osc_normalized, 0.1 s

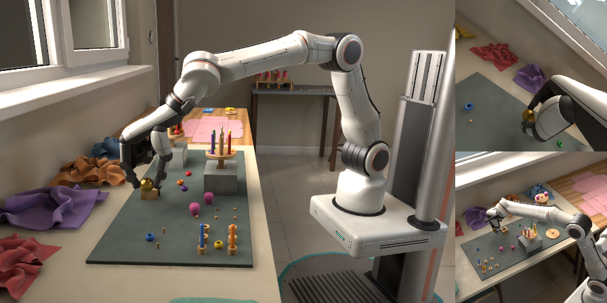R 750 122 83, 0 0 -100, 97 -25 0, 15, tips 22 40 177, 22 91 178, 9 62 91, -14 59 80, -31 59 73. Base. Camera 745 937 410, -23 -93 -30, -97 23 1

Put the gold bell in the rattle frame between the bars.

[-0.100, -0.045, 0.093, 0.010, 0.003, 0.015, 1.00, 0.000, 0.000, 0.000, 0.000, 0.000, 0.000, 0.000, 0.000, 0.000, 0.000, 0.000, 0.000, 0.000, 0.000, 0.000, 0.000, 0.000, 0.000]
